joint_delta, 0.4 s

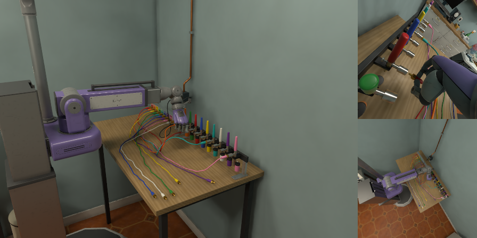R joints 5 88 56 -30 -91 95, 579 -135 100, 0 12 -99, -18 -98 -12, 0, tips 18 38 104, 19 57 103, 7 32 70, -8 29 64, -17 31 57. Torso joints 693. Base. Camera -190 -1332 742, 49 79 -36, 85 -53 0

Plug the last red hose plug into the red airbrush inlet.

R500500506499505491500t504525480i506478480m500500501r500500499l501500501 B500500500
